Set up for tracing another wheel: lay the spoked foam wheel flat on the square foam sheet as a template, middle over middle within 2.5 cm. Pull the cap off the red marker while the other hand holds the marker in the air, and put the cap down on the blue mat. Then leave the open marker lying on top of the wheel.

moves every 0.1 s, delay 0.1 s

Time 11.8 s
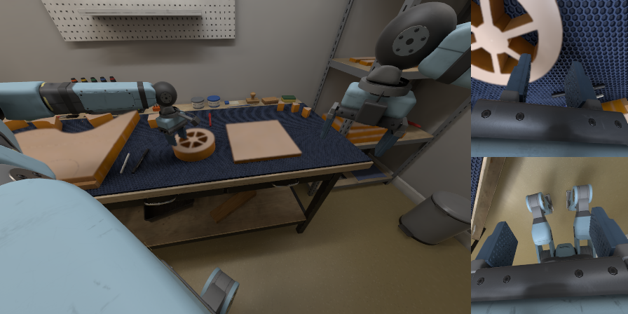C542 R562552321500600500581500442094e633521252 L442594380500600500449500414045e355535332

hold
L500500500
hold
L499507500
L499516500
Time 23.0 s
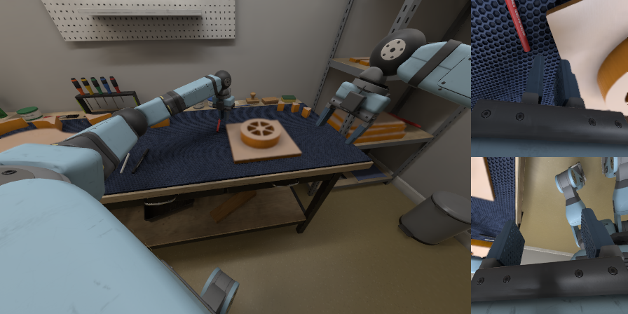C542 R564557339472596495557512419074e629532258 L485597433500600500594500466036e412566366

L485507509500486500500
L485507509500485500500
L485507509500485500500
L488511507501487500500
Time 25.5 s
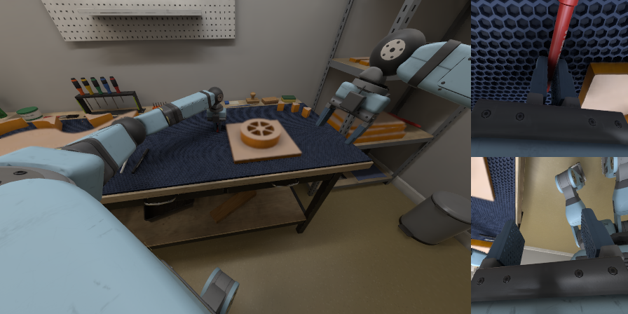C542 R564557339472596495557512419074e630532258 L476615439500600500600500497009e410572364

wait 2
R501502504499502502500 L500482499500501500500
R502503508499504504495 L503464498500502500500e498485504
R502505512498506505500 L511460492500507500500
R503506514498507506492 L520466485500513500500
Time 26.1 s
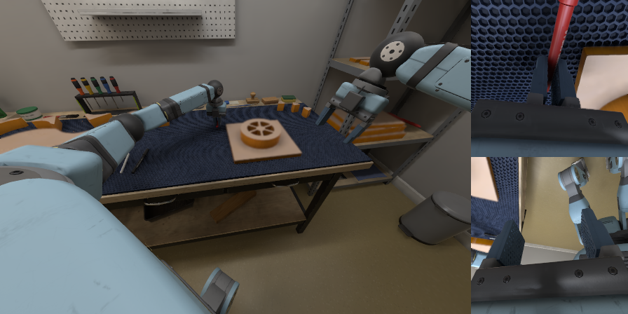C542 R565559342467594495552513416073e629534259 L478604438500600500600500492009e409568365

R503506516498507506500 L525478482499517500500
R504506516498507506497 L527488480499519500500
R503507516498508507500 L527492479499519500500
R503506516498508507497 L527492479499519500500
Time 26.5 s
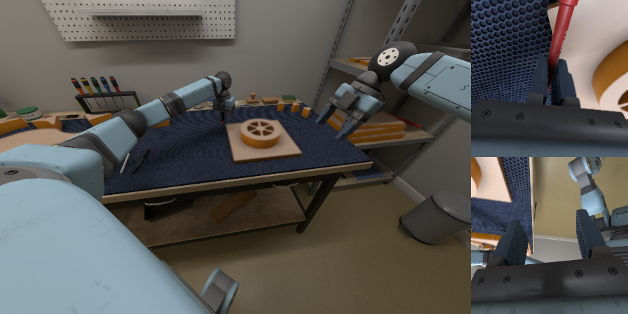C542 R566562349457590496541515410063e627538261 L489596429500600499594500465009e413567366

R503506516498508506500 L527492480500519500500
R504506516497507506496 L527492480500519500500
R504506516498507507500 L527492479499519500500e513496504
R503506516498508507497 L528492479499519500500
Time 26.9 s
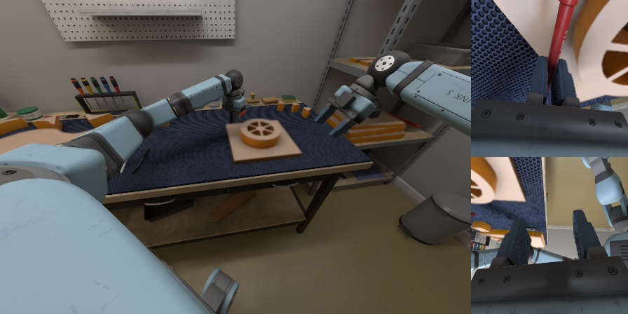C542 R568564356448585498529515406056e624542264 L501593420499600499579500439009e418566368

R503506516498508506500 L527492480500519500500
R503506516498508506497 L527492479500519500500
R503506516498507506500 L527493479499519501500
R504506516498507507497 L527492479499519501500
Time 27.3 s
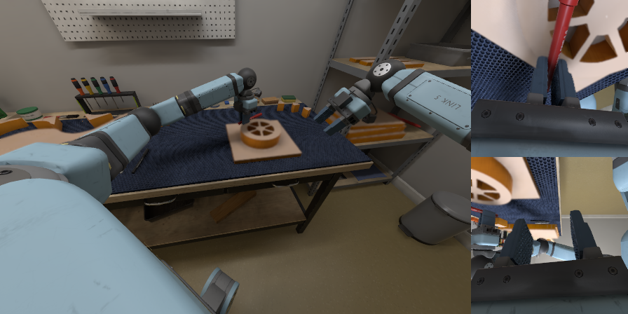C542 R569567363440580501516514402050e621545267 L513589410498600499558500419009e425566369

R504506516498508507500 L527492480500519500500e517493504
R503506516498508506497 L527492480500519500500e515485505
R503505516498507506500 L527492479499518500500e517487504
R503505517498507507496 L527491479499518500500e520494502
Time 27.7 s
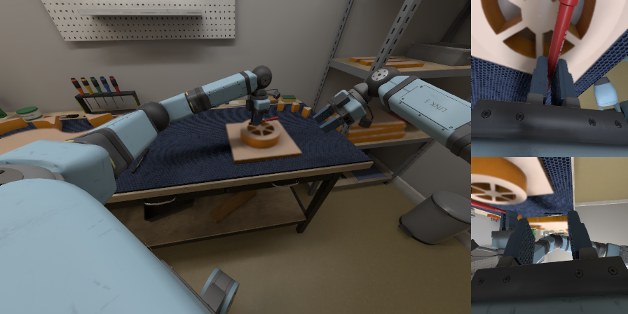C542 R571569371432574506504511401044e616548270 L525586401498600499533500406009e433561371

R504506517497508507500 L527492479499519500500e520492502
R504507516497508506500 L527493479500519500500e518484503
R503506516498507506500 L527492480500519500500e519486502
R503504515499507506496 L527492480499519500500e522493500
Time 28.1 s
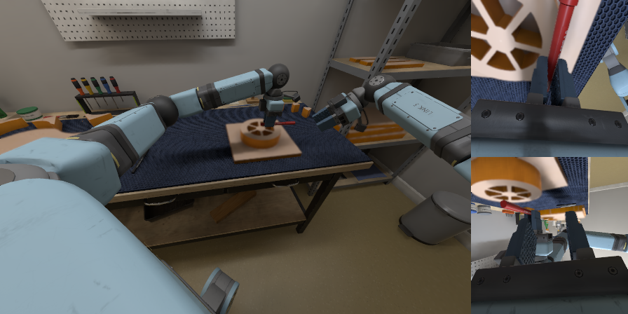C542 R573572378426567511492507401040e611551273 L537582392497600499504499400009e442556372

R503504512499506504500 L523493483499516500500e522494500
R502503508499504503500 L518495487500512500500e515497499
R500501504 L510497492500507499500e509498500
Le502500500
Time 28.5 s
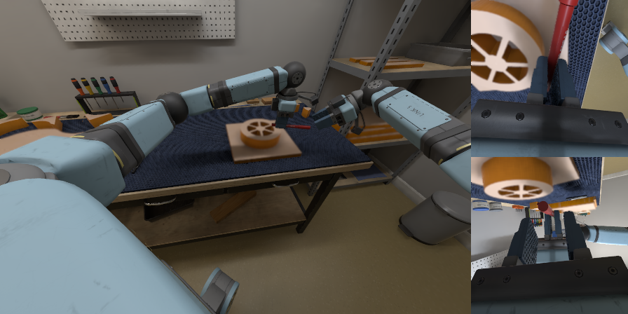C542 R573573382424563515485505401036e608551275 L544580386497600499485499401009e449555372

L500500500500500500500
hold
R499502500
R490505502
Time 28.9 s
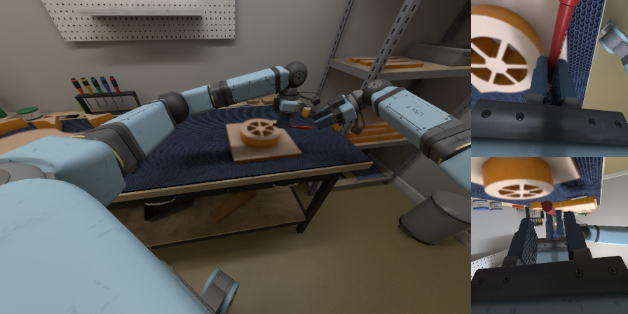C542 R573573382424563515485505401036e608551275 L545580386497600499485499401009e449555372

R481508504
R477510504500499499500
R479509503
R488505502
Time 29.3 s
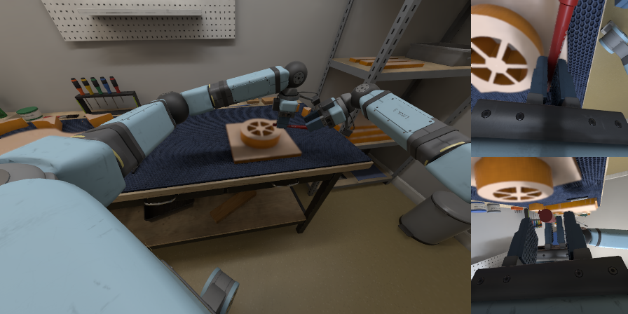C542 R565577383424564514486505401036e604553277 L545580386497600499485499401009e449555372

hold
R500500500
R500500500500499500464
hold
hold
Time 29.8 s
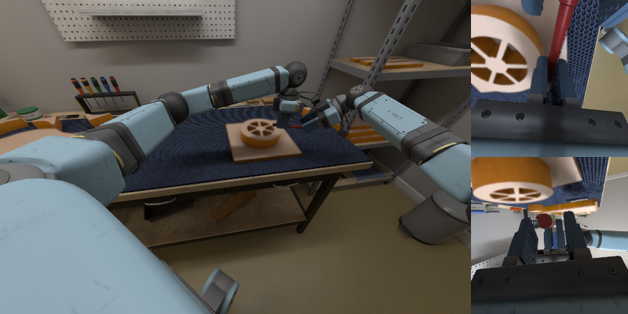C542 R564578383424564514487505401036e603554277 L544580386497600499485499401009e449555372

hold
hold
hold
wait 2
R504500499
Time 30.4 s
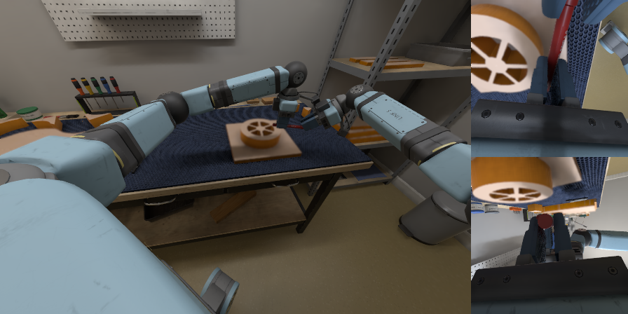C542 R564577383424564514487506401014e603554277 L544580386497600499486499401009e449555372

R508500499
R511500499
R514500499
R520500498499501499500
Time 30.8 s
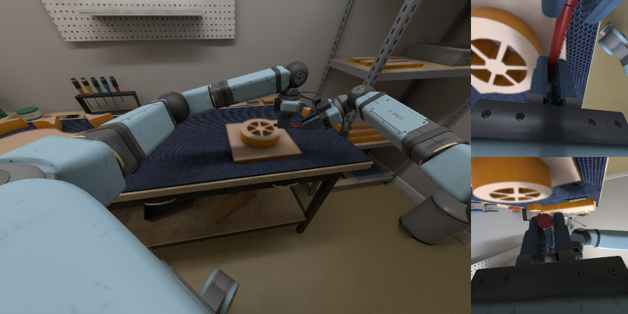C542 R565577383424563513487506401014e604554277 L545580386497600499486499401009e450555372

R525500497
R519500497
R518500498
R511500499
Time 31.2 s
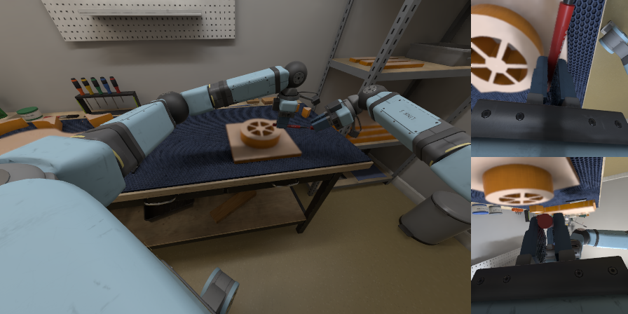C542 R575577382424564513486505401014e606553276 L544580386497600499485499401009e449555372

hold
hold
R503510503500505500500 L494502507500503500500
R508519507499511500500 L488505515500506500500
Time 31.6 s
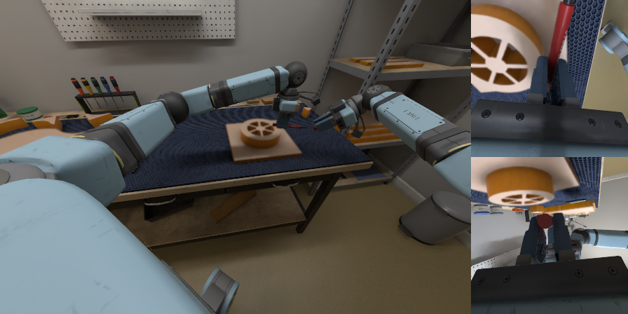C542 R577579382425564516484505401014e607553275 L544580387497600499484499401009e448555372

R511526509499514501500 L484508522500507500500
R512528510499516501500 L481509525500508500500
R513530510498517500500 L479509527500510499500
R513529510498516500500 L479508527501510499500
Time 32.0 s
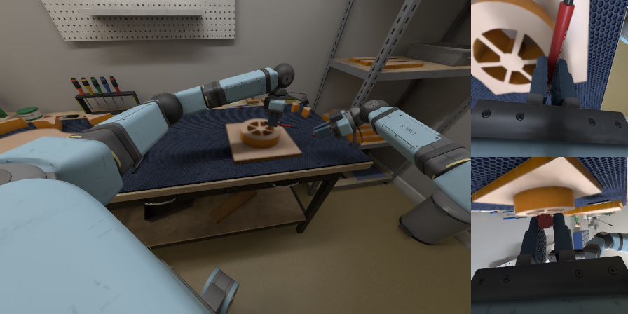C542 R582591386430564531461502408014e610560272 L536584398498600499471499404009e442556372

R513529511499516500500 L479509527501509500500
R513530510499516500500 L480509526501509500500
R510530508499513500500 L480509526501510499500
R507528505499509500500 L480509526500510499500e487497500
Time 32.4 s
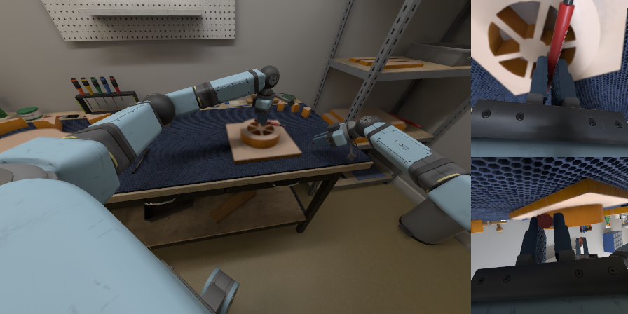C542 R587604391438564545442500419014e610566270 L527588409498600501457500410009e435556372

R503523503500505500500 L482511523500508500500
R501517501 L487513518501506500500
R500509500 L492515510
R500503500500500500514 L496514504500502500500
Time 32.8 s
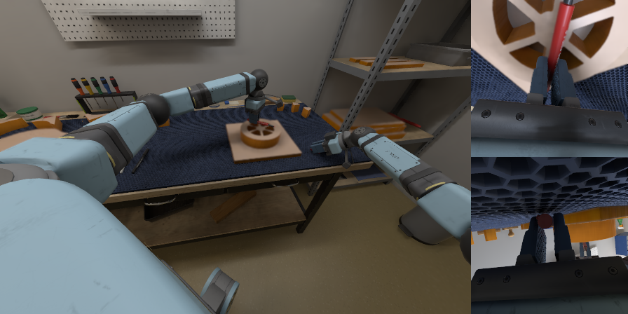C542 R588612391440564547438500421014e608570270 L521594417499600501449501414009e432557372

L499511501
L500508501
L500505500
L500503500500500500513
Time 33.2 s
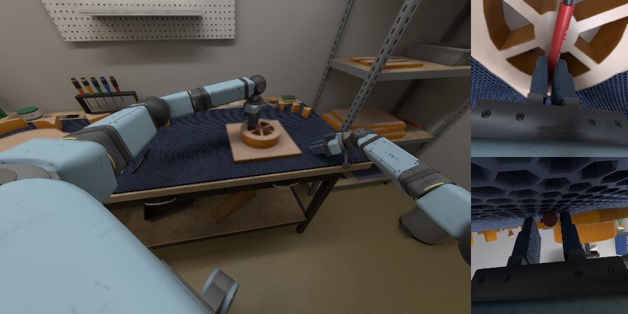C542 R588612391440564547438500421028e608570270 L520597418499600501448500414009e432558371

hold
hold
hold
hold
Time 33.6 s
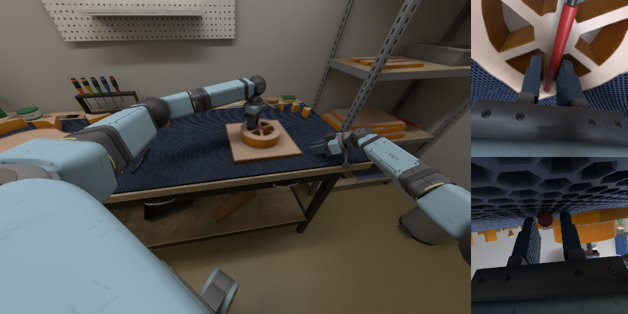C542 R588612391440564547438500421028e608570270 L520598418499600501448500415022e432558371

hold
hold
R500488500 L500488500
R500474499 L500475499
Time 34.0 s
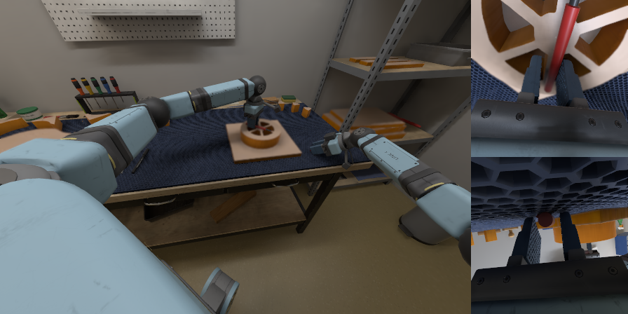C542 R588610391440564547438500421028e609569270 L520596418499600501448500415022e432558371

R500466496 L499466497
R498465492500500500540 L496464493500500500540
R497464484500500500540 L492464486500500500540
R495465476500500500540 L488464479500500500540e483486500
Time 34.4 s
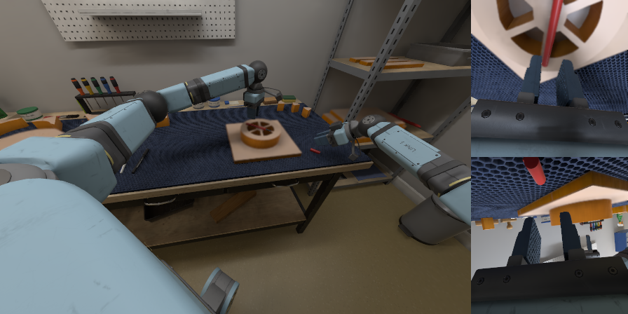C542 R587595387440565547438500421049e618563265 L519581414499600501448501414028e430553372

R496469475500500500531 L488469477500500500540e482488499
R496475479 L490476481500500500530e486491499
R497487488e512492492 L494488490
R499497497e504495498
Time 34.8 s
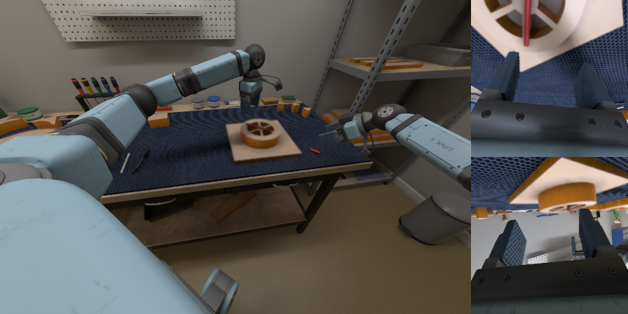C541 R586584379440565548438501421080e628559258 L514570407499600502448501415079e424548372

hold
hold
hold
hold
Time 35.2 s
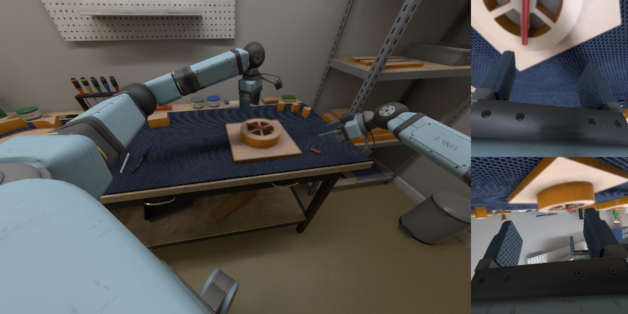C542 R586584379440565547438501421080e628558258 L514570407499600502448501414079e424548372

hold
hold
hold
hold
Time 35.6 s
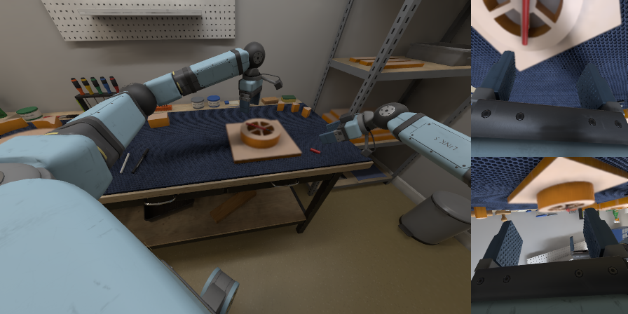C542 R586584379440565547438500421080e628558258 L514570407499600501448501414079e424548372

hold
hold
hold
hold
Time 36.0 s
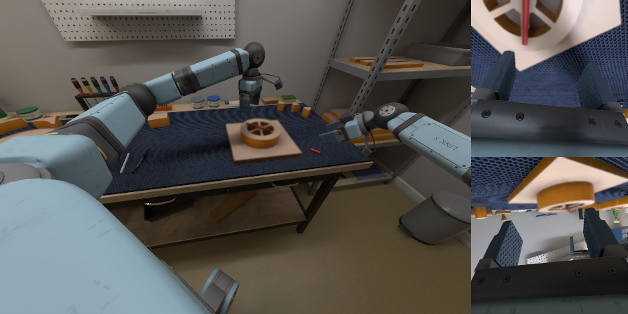C542 R586584379440565547438500421080e628558258 L514570407499600501448501414079e424548372

done
